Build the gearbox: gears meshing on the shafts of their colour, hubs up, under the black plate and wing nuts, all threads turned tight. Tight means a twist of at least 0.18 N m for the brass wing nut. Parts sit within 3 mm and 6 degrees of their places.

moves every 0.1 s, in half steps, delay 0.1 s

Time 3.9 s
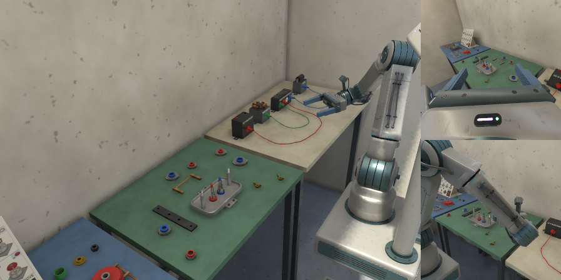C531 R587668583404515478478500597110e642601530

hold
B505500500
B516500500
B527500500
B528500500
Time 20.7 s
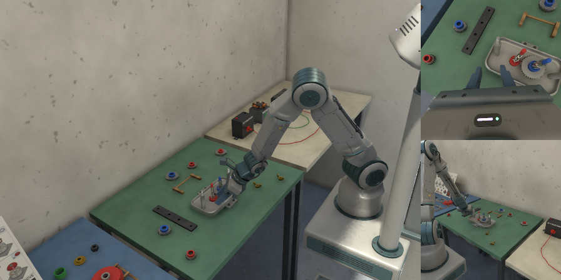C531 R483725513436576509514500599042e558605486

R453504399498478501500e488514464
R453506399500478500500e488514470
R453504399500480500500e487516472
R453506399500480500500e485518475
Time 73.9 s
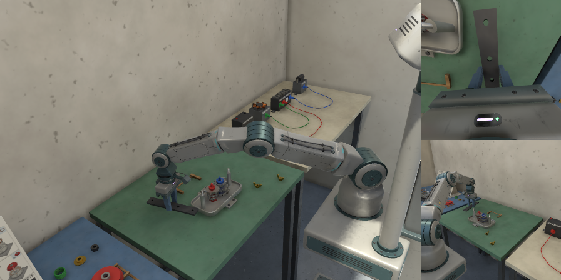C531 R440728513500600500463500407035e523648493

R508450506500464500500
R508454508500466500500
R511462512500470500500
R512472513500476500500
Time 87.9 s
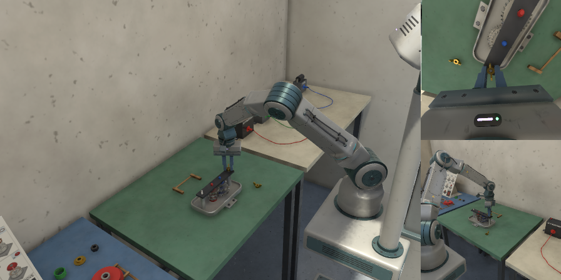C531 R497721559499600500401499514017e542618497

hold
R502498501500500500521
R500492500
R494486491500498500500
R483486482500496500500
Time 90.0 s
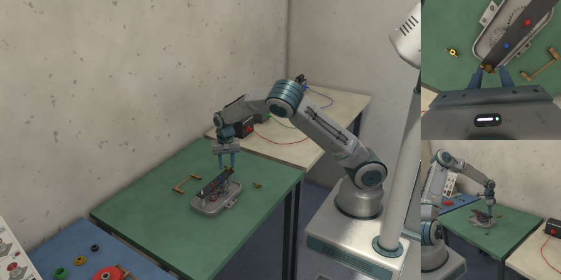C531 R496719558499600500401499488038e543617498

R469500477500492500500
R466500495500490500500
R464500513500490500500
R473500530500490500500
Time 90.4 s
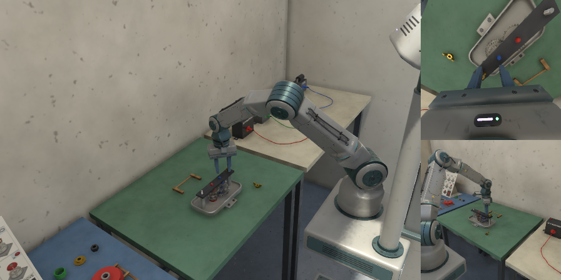C531 R491719552500600500402500481038e542618496

R486500543500490500500
R498500546501490502500
R515502535501490502500
R528502522500490500500
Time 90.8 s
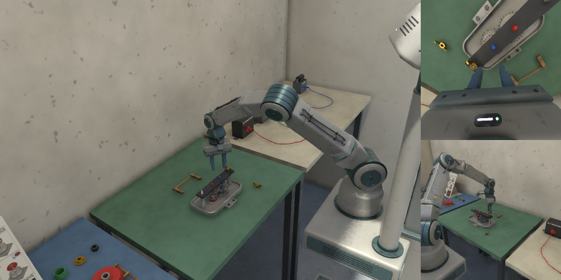C531 R487719559500600500403500474038e540621501

R536500503500490500500e514484496
R539500490500490500500
R534500471500490500500
R524500459500490500500
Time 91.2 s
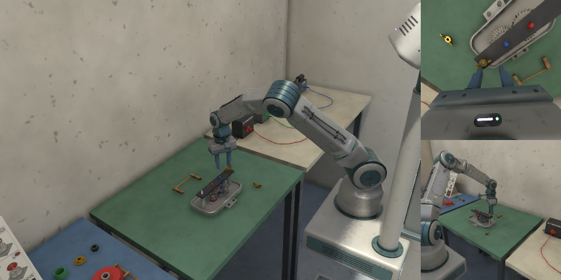C531 R493720561499600500406499467038e542618502

R506500453499490498500
R491500457499490498500
R475500469500490500500
R467500484500490500500
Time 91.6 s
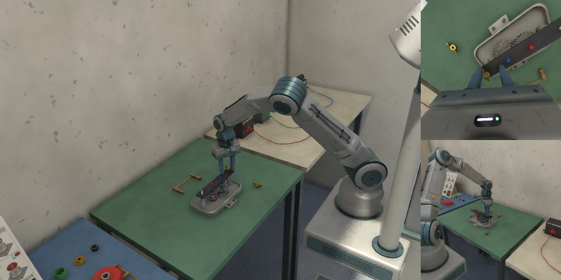C531 R496720553500600500408500460038e545615497

R464500503500490500500
R465500524500490500500
R477500537500490500500
R486500543501490502500
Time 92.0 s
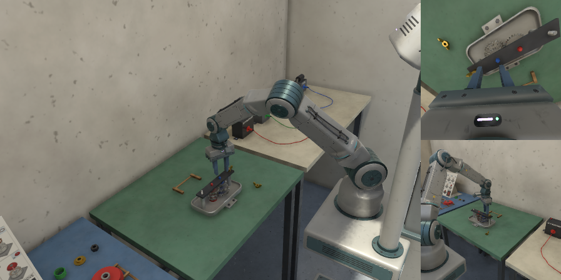C531 R489720553500600500411500454038e543618498

R506502538501490502500
R522500529500490500500
R535498514500490500500
R539498500500490500500
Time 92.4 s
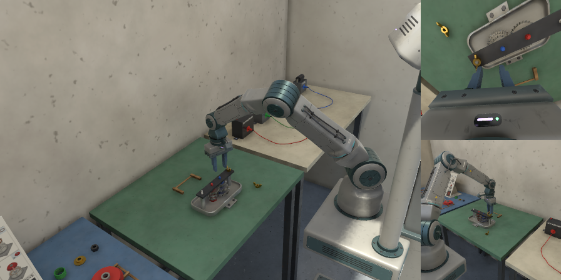C531 R489720560500600500415500448037e542619503

R541500481500490500500
R535500466500490500500e521478476
R519500454499490498500
R502500454499490498500
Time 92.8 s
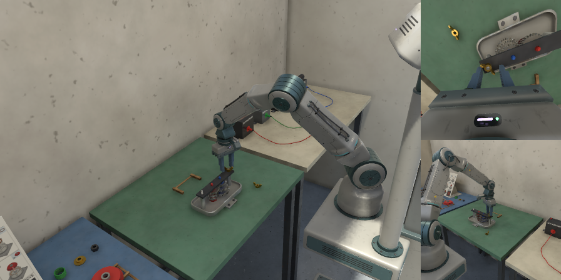C531 R497720557499600500419499442038e546614502

R483500465500490500500
R472500478500490500500
R463500493500490500500
R462502512500490500500
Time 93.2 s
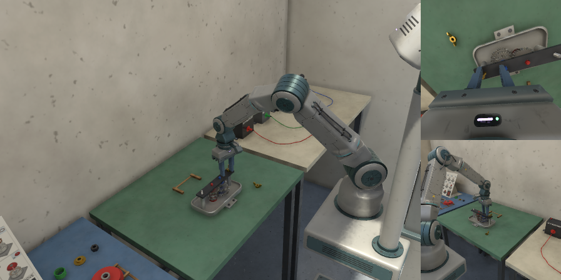C531 R495720550500600500423500436038e547614498

R469502531500490500500
R477500539498490501500
R494500539501490502500
R512500532501490502500
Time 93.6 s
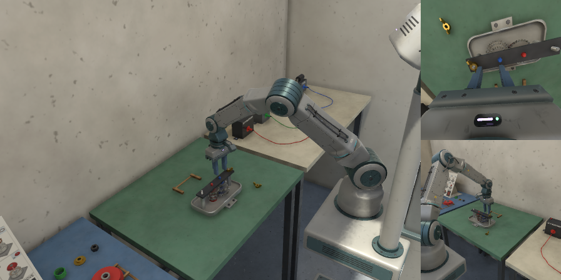C531 R488720554500600500428500431038e543618502

R530500519501490502500
R540500510500490500500
R537500499500492500500
R529500491500494500500
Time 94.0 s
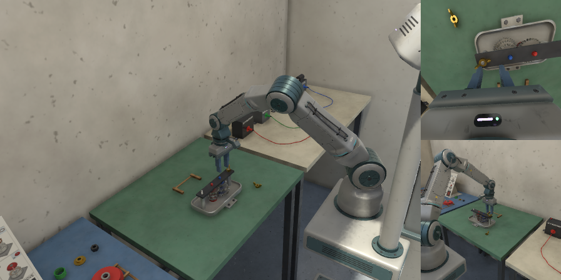C531 R493720559499600500433499425038e545616505

R516500490
hold
R501500498499500498500
hold
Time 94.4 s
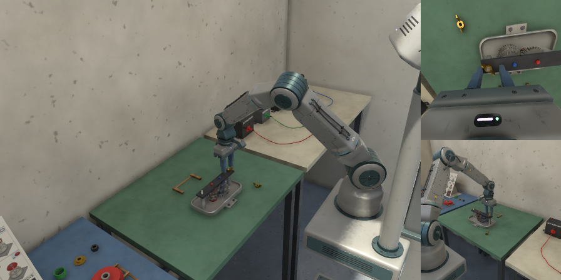C531 R496720558499600500435499424038e548614504

R502500499500500500496
R502502501500500500500
R503506503
R505510505499500498500
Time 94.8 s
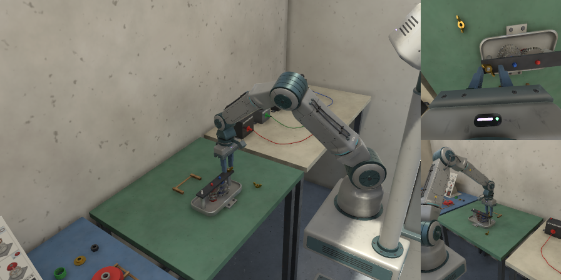C531 R497720558499600500435500424034e547614505

R505510505
hold
hold
R500500500500500500466
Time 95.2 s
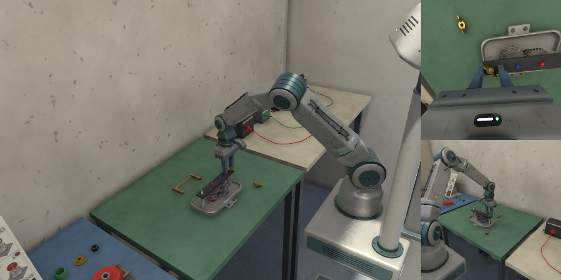C531 R497722558500600500435500424034e547615505

hold
hold
hold
R499500498500506500500
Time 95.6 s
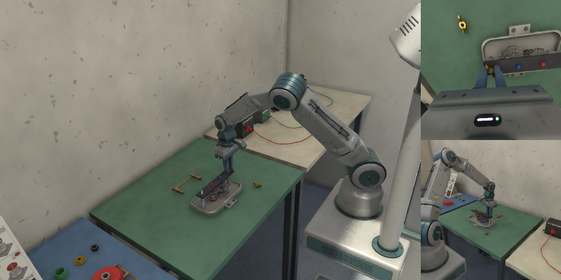C531 R498722559500600500435500424016e547615505

R499500498500534500500
R499500498500566500500
R499500498502584499500e480516470
R500500500502588499500
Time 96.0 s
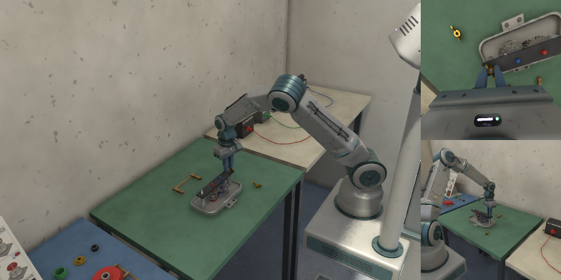C531 R498722559500600500415500447016e546615504

R500500500500586500500
R500500500500584500500
R500500500500576500500
R500500500500562500500
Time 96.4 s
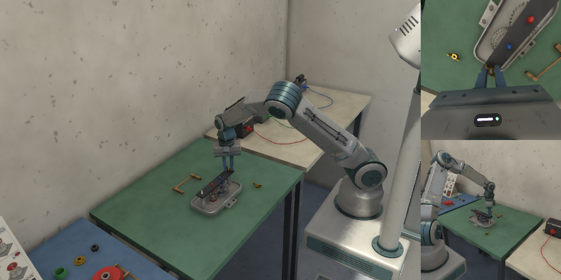C531 R497722559500600500400500504016e542618498

R502502499500538500500e487512483
hold
hold
hold
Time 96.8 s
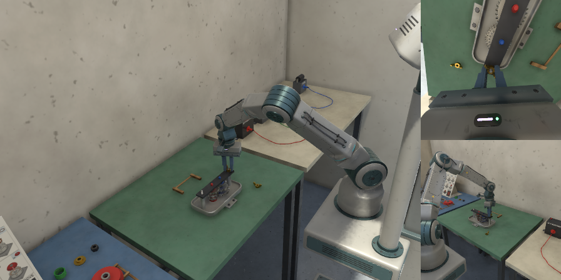C531 R497722559500600500403500524017e540620495

hold
R501502498501506498517
hold
R500500500
hold
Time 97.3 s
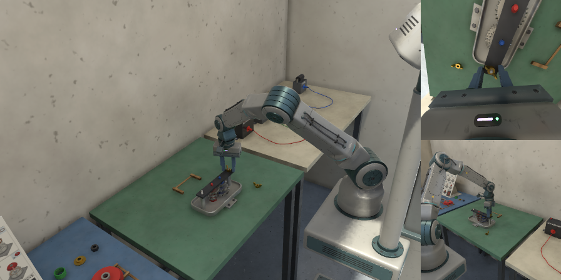C531 R497722558500600500403500526034e540621495

R501492502500498500500
R500482500498496501500
R502470499499492502500
R508462500500486500500
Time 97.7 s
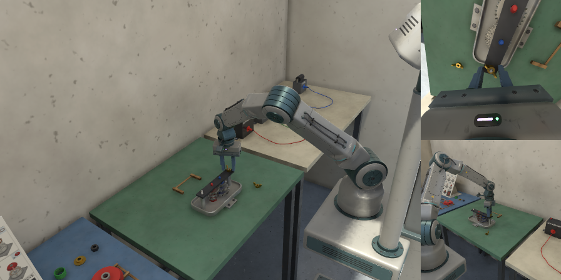C531 R497721558500600500403500525034e540620495

R518466497500478500500
R532478496500470500500
R549494498500460500500
R559506497500450500500
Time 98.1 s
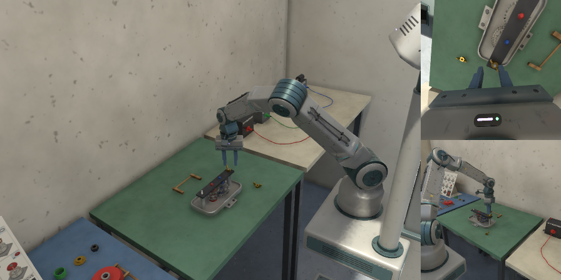C531 R501714558500600500401500511034e546614495

R561516496500444500500
R559520495499442498500
R557524496499442498500
R555528496500444500500
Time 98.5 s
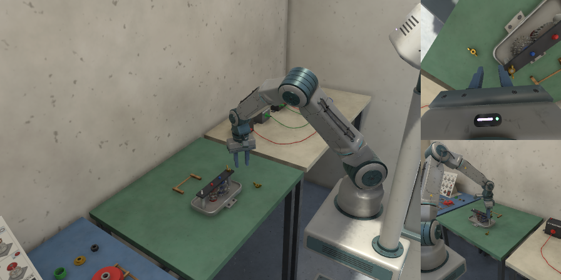C531 R513717557500600500404500473034e554608498

R553534497500444500500
R547542496500444500500
R536546497499448498500
R527548499499456498500e491510523
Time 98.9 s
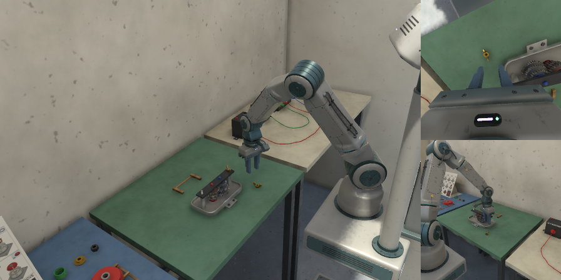C531 R524724556500600500423500437034e559605504

R516542500500468500500e486512518
R508530498500478500500
R502516499500488500500
hold
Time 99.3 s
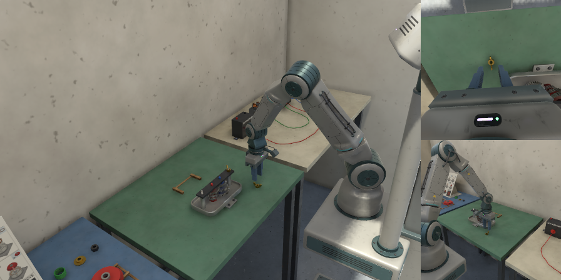C531 R528733556500600500441500419034e557607508

R500502500
hold
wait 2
R500510500
R500522500501502502500
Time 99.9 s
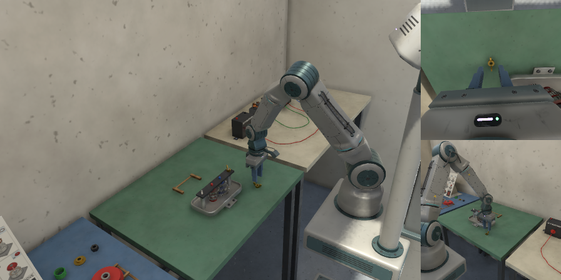C531 R528734556501600500442500418034e556607509

R498532501
R499536498498502501500
R499536498
R500530500500502500500
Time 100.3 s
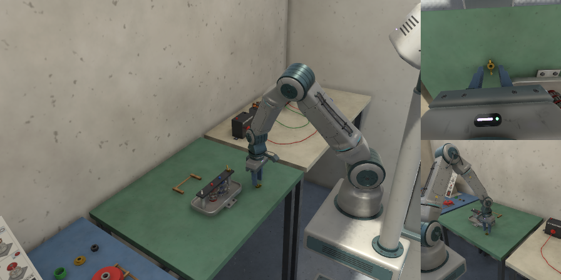C531 R528740556500600500441500419034e553610511

R501520502
R500510500
hold
hold
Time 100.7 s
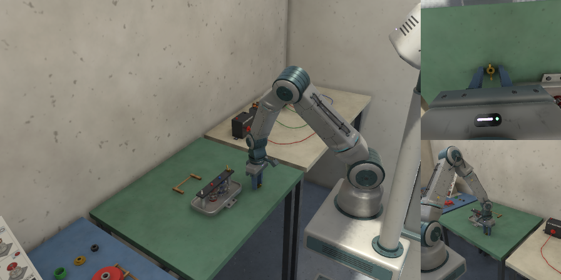C531 R528744556500600500441500419034e551612514

R500500500500500500466
hold
hold
hold
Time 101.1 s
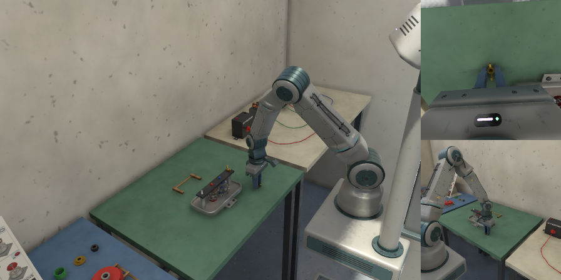C531 R528744556500600500441500419017e551613514

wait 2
R500488500
R498474499
R483454490
R464440480
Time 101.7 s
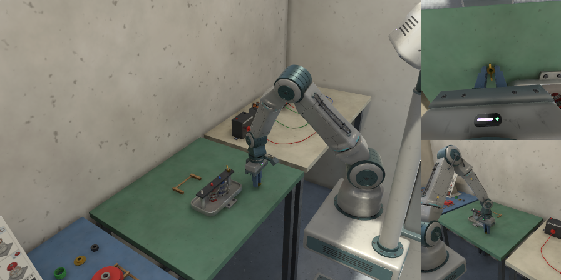C531 R527741556500600500441500419017e552611513

R443434471
R427436465
R418444462
R415450458
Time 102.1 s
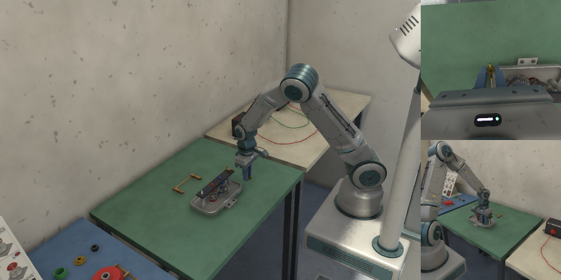C531 R515728549500600500441500419017e555607503

R414454456e488508462
R412458457e482512463
R412462455e477518469
R410468455
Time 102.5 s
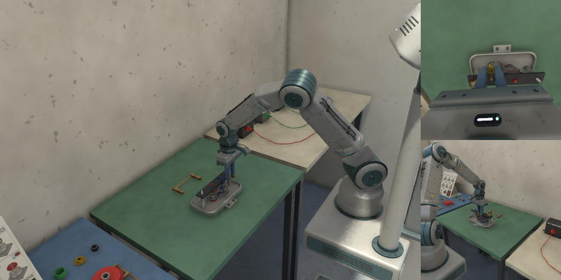C531 R497718540500600500441500419017e552609495

R407474454
R410484455
R422498461
R436510469499500502500
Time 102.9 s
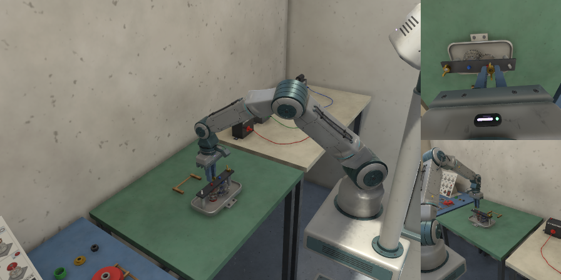C531 R478713531501600500441500419017e546615491

R458516480
R477514490
R490508494
hold
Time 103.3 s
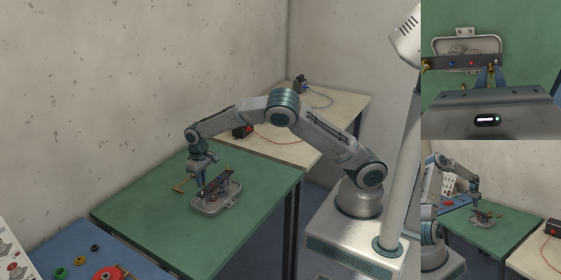C531 R470716527500600500441500419017e540620490

hold
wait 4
R500502492
R500504484502500499500
R501508481
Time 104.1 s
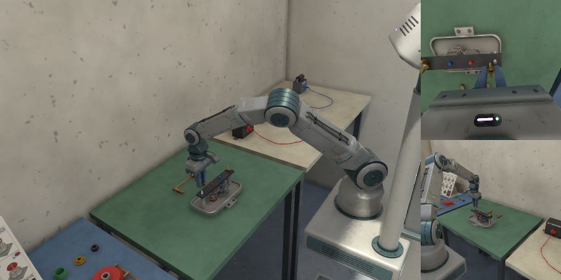C531 R470716527500600499441499419017e540621490

R500512485
R500514494
R499514498
R500512500
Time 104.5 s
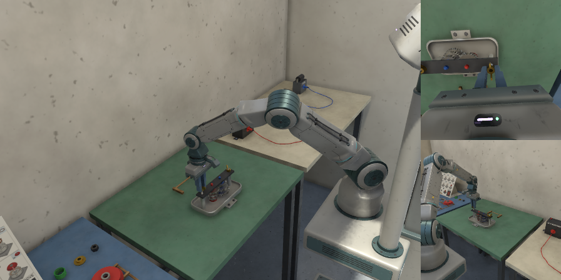C531 R470719524500600500441500419017e540621488

R500512500
R501510502
R501506502500508500500
R501502502500544500500e493510481
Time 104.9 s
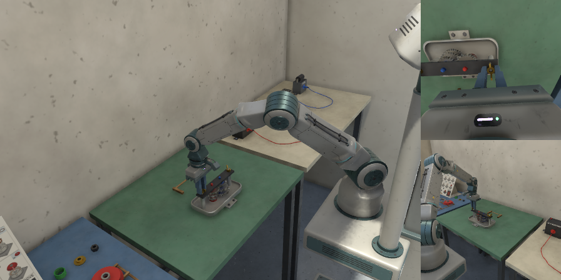C531 R470721523500600500441500419017e539622488

R501502502500584500500
R501502502500608500500
R501502502500606500500
R501502502500568500500
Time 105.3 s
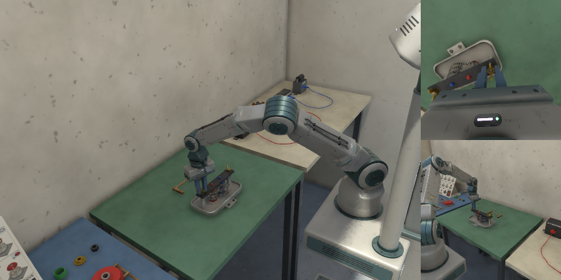C531 R470721523500600500410500457017e537624483

R501502502500528500500
hold
hold
hold
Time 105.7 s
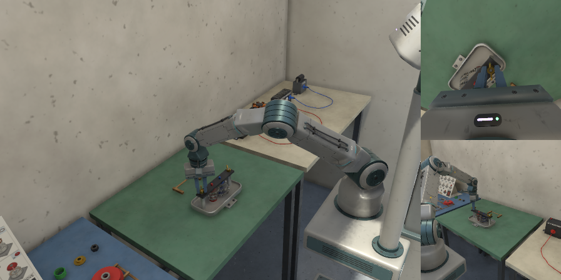C531 R470721523500600500401500486017e537626481

R501496502500500500521
R500490500
R495486489500498500500
R490486476500496500500
R481492468500492500500
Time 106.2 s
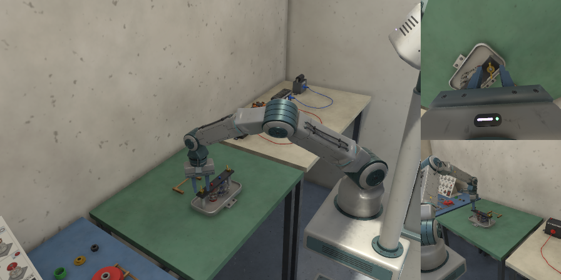C531 R469720523500600500401500486038e537625481

R477498467500490500500
R472502478500490500500
R467502492500490500500
R466500511501490502500
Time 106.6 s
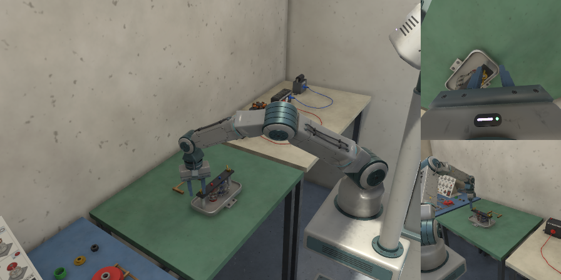C531 R465719517501600500402501480038e536627479

R473500530501490502500
R484500543501490502500e486516524
R496500547500490500500e490510523
R513500536500490500500e500496516
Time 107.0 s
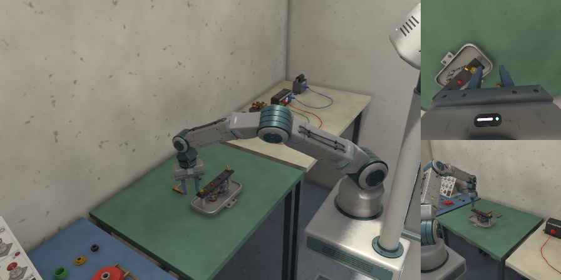C531 R460719521500600500404500473038e533631483

R528500522500490500500
R538500504500490500500
R539500490500490500500
R534498473500490500500
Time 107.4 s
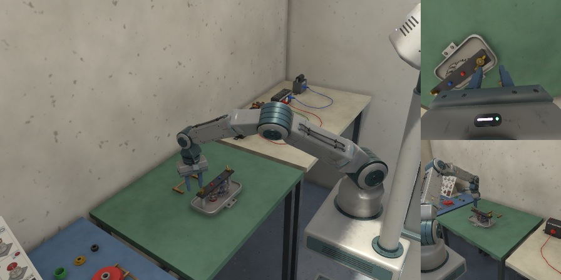C531 R464719526500600500406500466038e534628485

R524500459500490500500
R508500452499490498500
R492500454499490498500
R477500469500490500500
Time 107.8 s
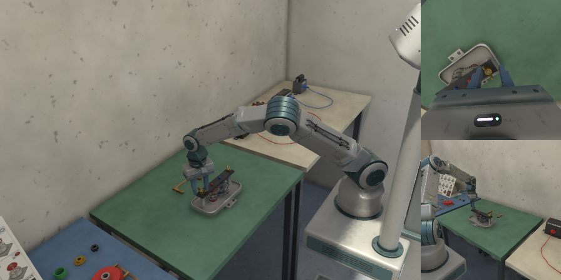C531 R469719519500600500409500460038e539624481

R469500483500490500500
R464500503500490500500
R464502522500490500500
R475502538498490501500
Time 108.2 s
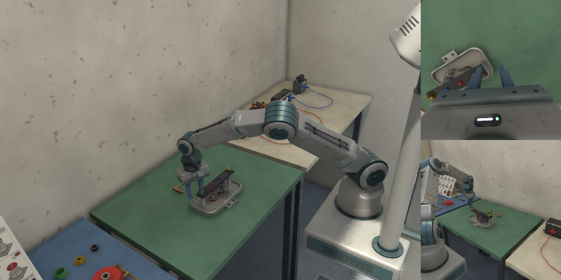C531 R463719516500600501412501453038e536627480

R486500543499490502500
R504500540501490502500
R522500527500490500500
R534500512500490500500e514480496
